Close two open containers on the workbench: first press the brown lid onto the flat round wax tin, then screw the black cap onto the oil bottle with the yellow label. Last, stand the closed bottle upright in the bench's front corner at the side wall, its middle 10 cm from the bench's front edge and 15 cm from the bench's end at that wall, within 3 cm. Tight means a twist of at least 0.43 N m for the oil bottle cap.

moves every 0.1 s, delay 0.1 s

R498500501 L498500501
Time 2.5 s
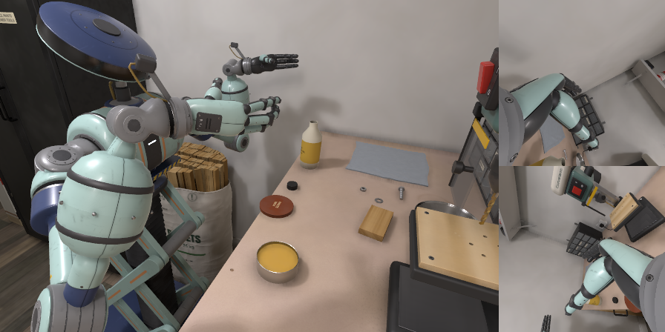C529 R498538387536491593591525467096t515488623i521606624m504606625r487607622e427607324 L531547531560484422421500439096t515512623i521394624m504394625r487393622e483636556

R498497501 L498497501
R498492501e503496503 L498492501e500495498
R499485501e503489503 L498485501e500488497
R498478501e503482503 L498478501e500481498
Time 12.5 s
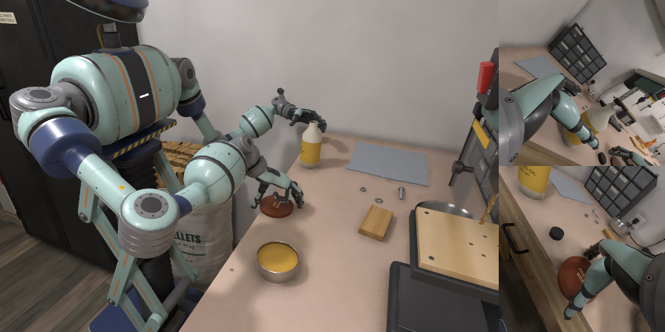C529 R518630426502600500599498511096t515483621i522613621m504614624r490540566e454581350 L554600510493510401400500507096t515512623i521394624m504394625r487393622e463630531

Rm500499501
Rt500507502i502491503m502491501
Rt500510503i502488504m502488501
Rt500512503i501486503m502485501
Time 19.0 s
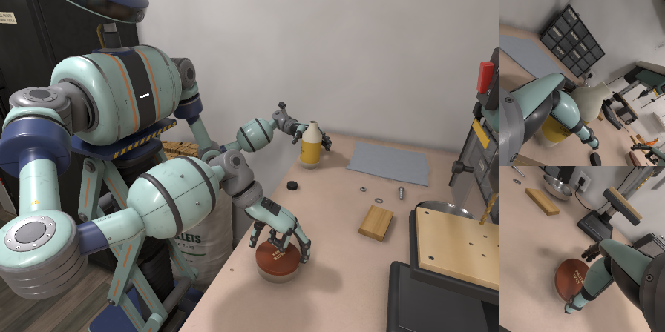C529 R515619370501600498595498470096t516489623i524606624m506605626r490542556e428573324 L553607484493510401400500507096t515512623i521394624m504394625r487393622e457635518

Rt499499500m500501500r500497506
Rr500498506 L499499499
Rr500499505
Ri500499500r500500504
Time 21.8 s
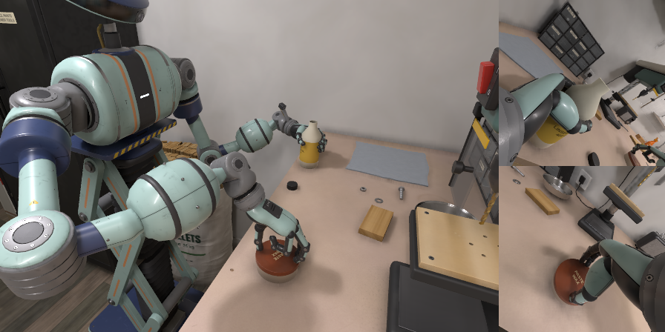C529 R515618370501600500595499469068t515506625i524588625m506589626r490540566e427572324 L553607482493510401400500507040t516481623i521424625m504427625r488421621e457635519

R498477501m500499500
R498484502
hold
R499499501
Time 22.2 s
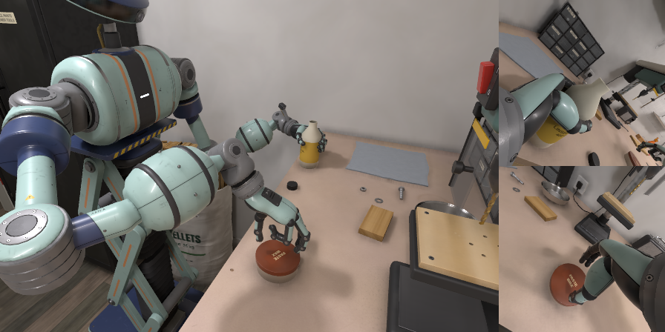C529 R515613370501600500595499470067t515506625i524588625m506588626r490540566e427570323 L553607482493510401400500507041t515481623i521424625m504427625r488421621e457635519

hold
hold
hold
R501497511500497498500i500496500m500496500 L498496501
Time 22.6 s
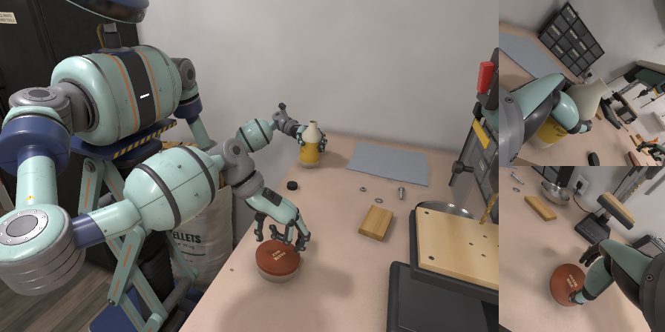C529 R515613370501600500595499470067t515506625i524588625m506588626r490540566e427570323 L553607482493510401400500507041t515481623i521424625m504427625r488421621e457635519

R503494523499494495500t500504500i500495500m500495500 L498491501
R505492536498490492500t500508500i500495500m500495500 L499486501
R507490545498487490500t500508499i500495500m500495499 L499483501
R508489549499486489500t500500499i500498500m500497499 L499484501
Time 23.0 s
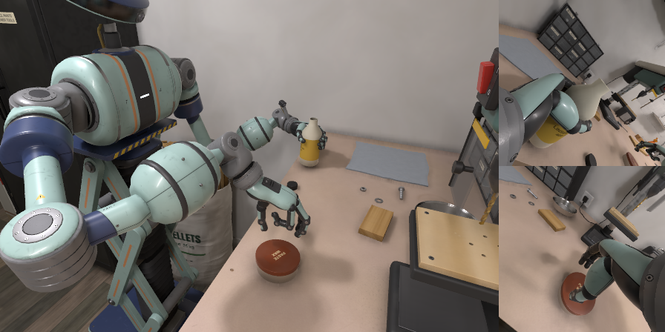C529 R518610383512599499598488482055t515512625i524582625m506583626r490540566e433571326 L553603482493510401400500507040t515481623i521424625m504427625r488421621e458634520

R508490549499486489500t500509499i499492500m500491499r500500498 L498487501
R508492550498485491500t500501500i500498500m500498500r500500499
R509495551498485493500t500508500i500496500m500497500
R510499551499485496500t500498500i500502500m500503500r500500501
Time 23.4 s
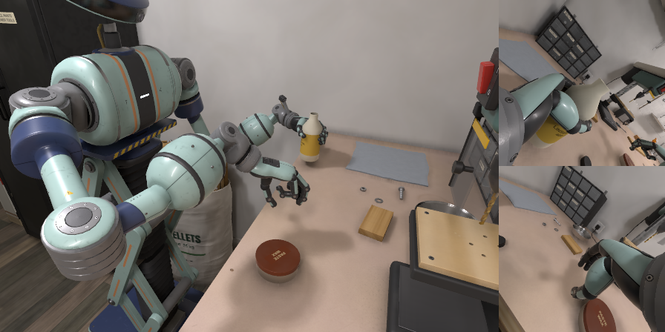C529 R523607406525597501597475506045t515517624i524578625m506577625r490540565e442573333 L553600482493510401400500507040t515481623i521424625m504427625r488421621e459634521

R510502551498485499500 L499498501
R510506550498486502500i500502500
R510509550498486505500
R510513549497486508500
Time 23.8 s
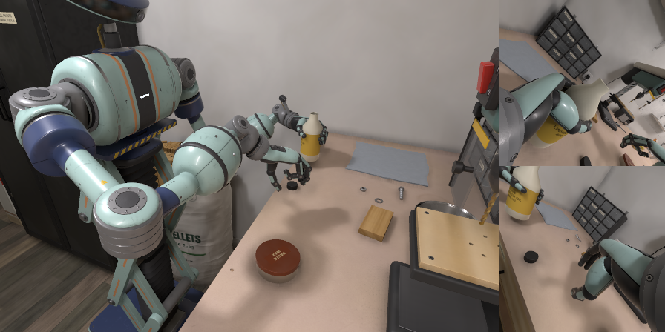C529 R528610427520598503594480527050t515514624i523579625m506580625r490540566e454573345 L553600482493510401400500507040t515481623i521424625m504427625r488421621e459634521

R510515548497486510500
R511516547497486511500e526501542
R510516547497486511500e524501544
R507514540497489509500
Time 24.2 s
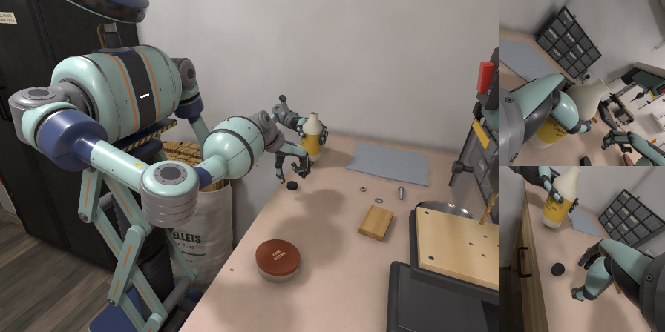C529 R532617447504600501589496546050t515514624i523579625m506580625r490540566e465571362 L553600483493510401400500507040t515481623i521424625m504427625r488421621e459634521

R505509529498492506500
R502504516 Lt504473494m500509497r500506499
R499501505500498501500
hold
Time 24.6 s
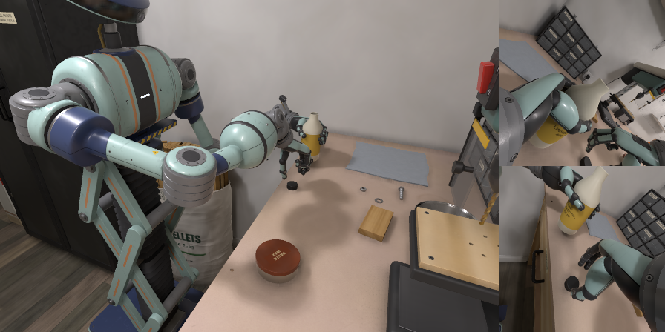C529 R534619452500600500586500551050t515514624i523579625m506580625r490540566e469570371 L553600483493510401400500507040t516481623i521424625m504428625r487422621e459634521

hold
hold
hold
R498507500
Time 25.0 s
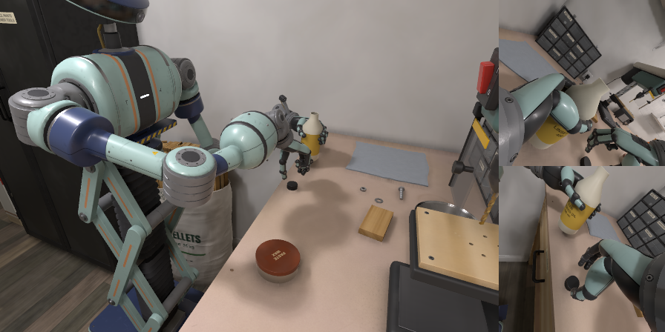C529 R534619452500600500586500551050t515514624i523579625m506580625r490540566e469570370 L553600483493510401400500507040t516481623i520424625m504428625r487422621e459634521

R499515499
R499520499
R499519500
R498515501 Lt502473494i500517497
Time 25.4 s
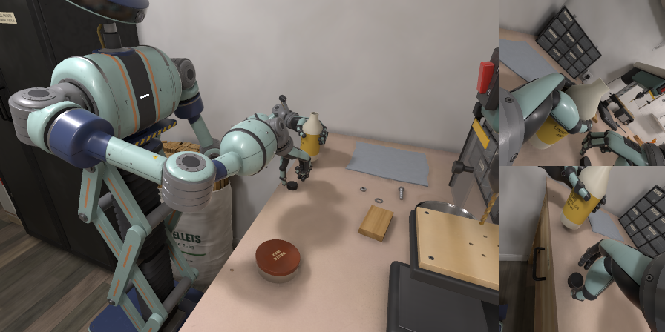C529 R534627452500600500586500551050t515514624i523579625m506580625r490540566e468574371 L553600482493510401400500507040t516481623i520424625m504428625r487422621e459634521

R498510501
R498504500
hold
hold
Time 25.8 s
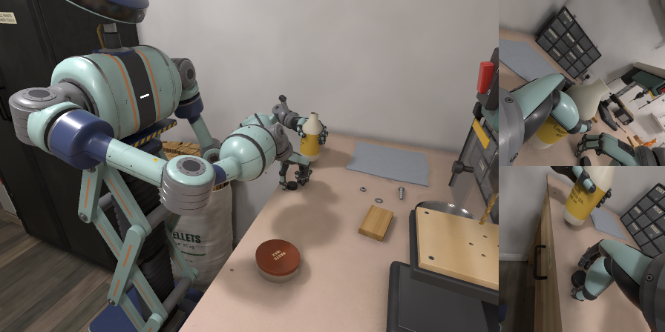C529 R534629452500600500586499551050t515514624i524579625m506580625r490540566e467575371 L553600483493510401400500507040t516481623i521424624m504428625r487422621e459634521

hold
Rt500504500i500497500m500497500
Rt500507500i500493500m500494500
Rt500510500i500490500m500491500
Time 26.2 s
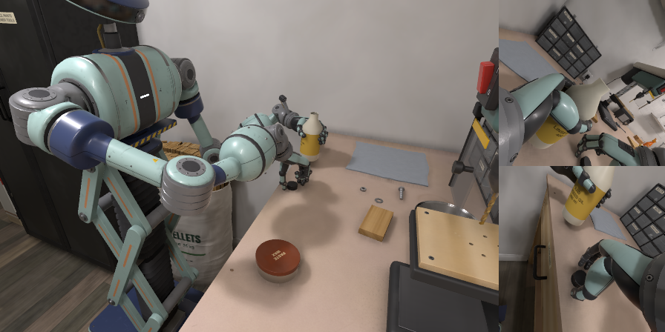C529 R534629452501600501586499551043t515518624i524577625m506576625r490540566e467576371 L553600483493510401400500507040t516481623i521424624m504428625r487422621e459634521

Rt500511500i500488500m500489500
Rt500510500i500488500m500489500
Rt500510500i500489500m500490500
Rt500508498i499497499m500497499r500500499
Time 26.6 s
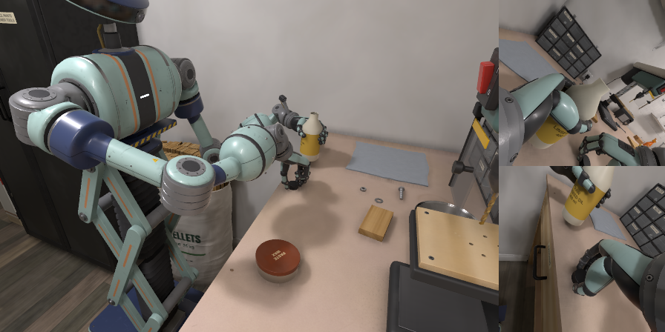C529 R534629452500600501586499551028t515524625i524567626m506568626r490540566e467575371 L553600483493510401400500507040t516481623i521424624m504428625r487422621e459634521

Rt502520493i498494497m499492496r500500497
Rt503530488i498489495m499488493 Lt501473494i500515498
Rr500500497
Rt502529490i498484496m500483494r500500497
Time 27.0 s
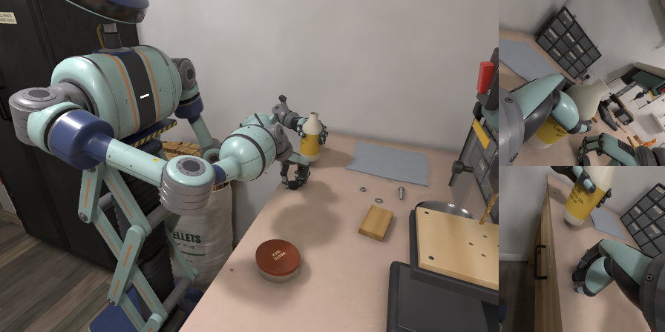C529 R534629452500600500586500551025t516528624i524568625m505569625r490540563e468576371 L553600482493510401400500507040t515481623i521424624m504428625r487422621e459634521

Rt502528490
Rr500500497
hold
Rr500501497
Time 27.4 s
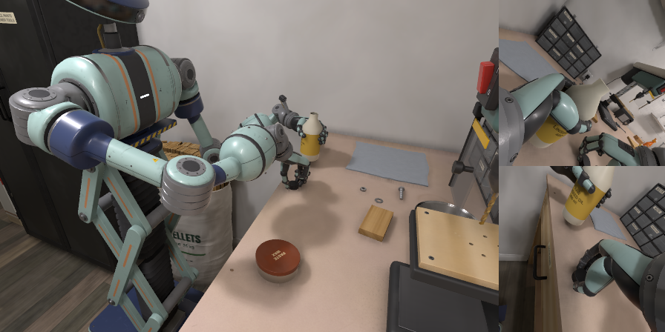C529 R534629452500600500586499551025t516527624i524567625m506568625r490540560e467575371 L553600483493510401400500507040t515481623i521424624m504428625r487422621e459634521

R496496498
R494486494
R491472490r500501498
R488460486
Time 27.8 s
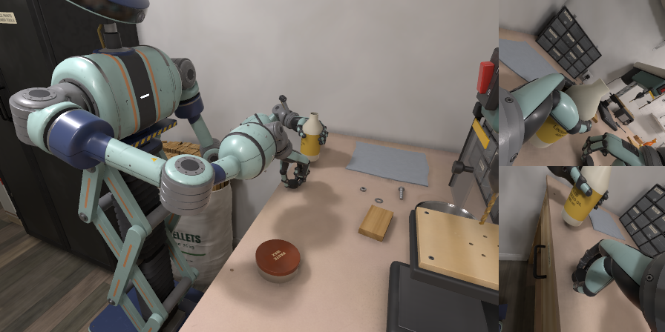C529 R533624450500600500586500551025t516527624i524567625m506568625r490541557e467572368 L553600483493510401400500507040t515481623i521424624m504428625r487422621e459634521

R486454484 L495499495
R485452482r500501499 L490499486500502499500
R484455480500498501500e492482479 L483500475500503500500
R483456478500497501500e490484479 L478501466500504500500e492502496
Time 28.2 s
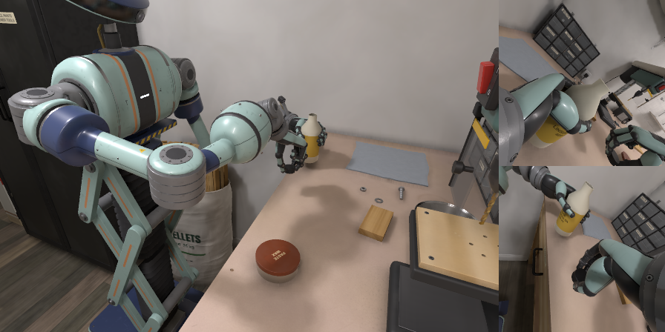C529 R527605442500600500586500552025t516527624i524567625m506568625r490543556e465562359 L550600477490510401400501510040t514481623i521424624m504428625r487422621e457635519

R481457477500496501500 L475502460500505499500e490502500
R480458476500495500500 L473502459500505499500t504473495e492501505
R480459476500495500500 L473501458500505500500e495501501
R480459475500495501500 L474501459500505500500e498500504
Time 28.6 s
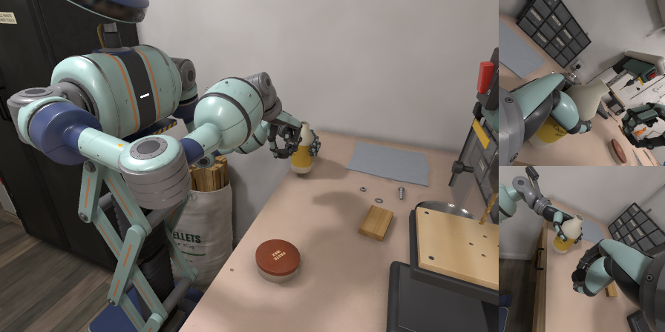C529 R520587431501600500582499557025t516527624i524567625m506568625r490543555e459554348 L539601459484510402401501517040t515481623i521424624m504428625r487422621e449636521

R484468481499495501500 L474502458500505499500e500501497
R491484493 L474502459500505499500e503500497
R496496502500498501500 L474501459500505500500e505500496
L474502460500505500500e506501492
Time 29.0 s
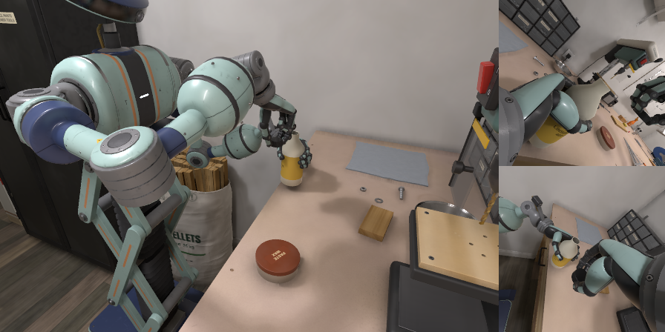C529 R516579427500600500579500561025t516527624i524567625m506568625r490543555e456550344 L527602439476509403403501525040t515481624i521424624m504428625r487422621e446636522

R499500503500500500500 L474502459500505499500e510500493
R498500501 L473502458500505499500e510501489
Rt501529489m500484493 L476500462500505499500e511501486
L481500470500504500500e513500490
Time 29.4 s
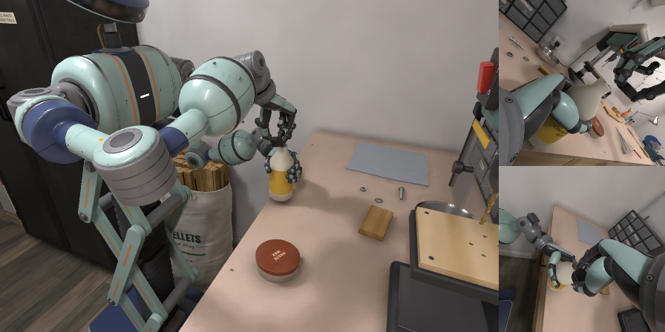C529 R516579427500600500579500561025t515527624i524567625m506568625r490543555e456550345 L518603424470509405405503531040t516481624i521424624m504428625r487422621e446637519

L487500481e515498496
hold
hold
hold
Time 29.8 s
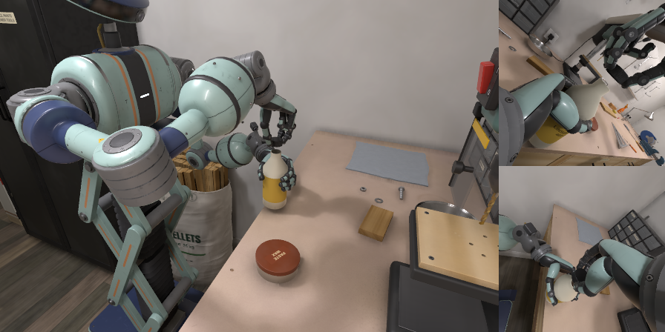C529 R517579427500600500579500561025t515527624i524567625m506568625r490543555e456550345 L515603419468509406405502533040t516481624i521424624m504428625r487422621e447637519

hold
L498499500
hold
R499502501
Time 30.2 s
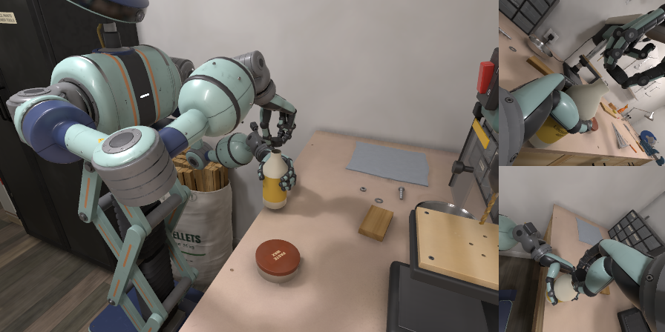C529 R516579427500600500579500561025t515527624i524567625m506568625r490543555e456550345 L515603419468509406405502533040t516481624i521424624m504428625r487422621e447637519

R499504500
R499507499
R498509498
R498509499
